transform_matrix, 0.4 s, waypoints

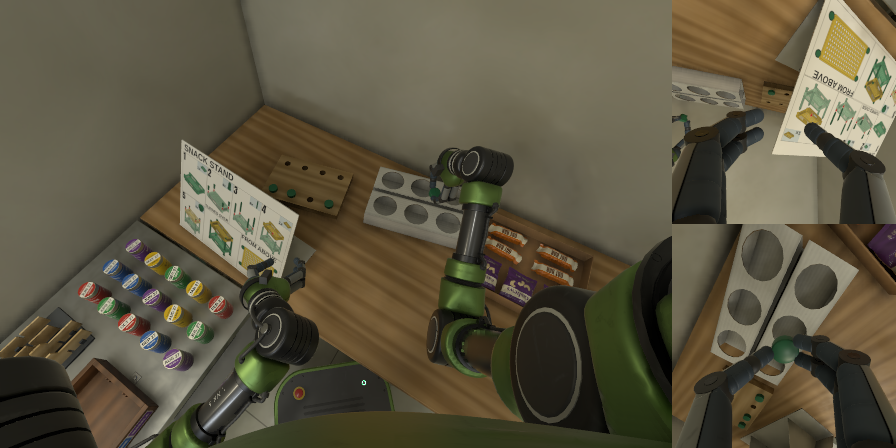R 561 -357 190, 14 1 -99, -98 -10 -14, 21, tips 0 -20 144, 12 18 146, -12 18 147. L 378 70 236, 73 -22 -65, 28 96 0, 44, tips 0 31 145, 12 -30 147, -12 -30 147. Base. Camera 99 -10 872, 50 -7 -86, -14 -99 0
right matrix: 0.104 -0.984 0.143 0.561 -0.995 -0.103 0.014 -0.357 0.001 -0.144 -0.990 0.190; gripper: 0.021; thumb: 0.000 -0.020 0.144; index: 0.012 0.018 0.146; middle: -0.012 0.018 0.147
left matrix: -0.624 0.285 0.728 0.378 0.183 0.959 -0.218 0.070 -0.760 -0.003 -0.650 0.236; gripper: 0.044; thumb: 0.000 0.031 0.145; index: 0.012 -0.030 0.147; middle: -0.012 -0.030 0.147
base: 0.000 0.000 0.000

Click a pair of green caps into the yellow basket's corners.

right matrix: 0.104 -0.984 0.143 0.561 -0.995 -0.103 0.014 -0.356 0.001 -0.144 -0.990 0.199; gripper: 0.006; thumb: 0.000 -0.006 0.139; index: 0.012 0.006 0.141; middle: -0.012 0.004 0.142
left matrix: -0.625 0.290 0.725 0.378 0.188 0.957 -0.221 0.071 -0.758 -0.002 -0.652 0.245; thumb: 0.000 0.031 0.146
